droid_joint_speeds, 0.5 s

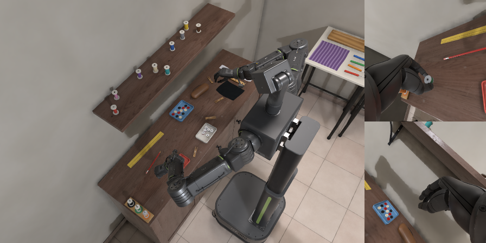R joints 72 82 -90 144 9 -44 77, 452 -195 580, 47 17 -87, 82 30 50, 4, tips 12 31 105, 20 47 105, 5 48 105, -9 34 56, -18 33 50. L joints 67 71 -109 111 23 -63 112, 439 381 349, 0 -1 -100, -77 -64 1, 7, tips 13 -26 104, 13 -54 106, 6 -37 55, -8 -36 49, -18 -34 45. Torso joints 873. Base. Camera -154 796 1903, 38 -41 -83, -80 -60 -7

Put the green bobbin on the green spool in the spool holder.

[0.00, 0.00, 0.00, 0.00, 0.00, 0.00, 0.00, 0.95, 0.000, 0.000, 0.000, 0.000, 0.000, 0.000, 0.000, 0.000, 0.000, 0.000, 0.000, 0.000, 0.000, 0.000, 0.000, 0.03, 0.20, 0.11, -0.46, 0.35, 0.26, -0.26, 1.00, 0.000, 0.000, 0.000, -0.001, 0.003, -0.002, 0.000, 0.000, 0.000, 0.000, 0.002, 0.002, 0.000, 0.000, 0.000, 0.000, 0.000, 0.000, 0.000]
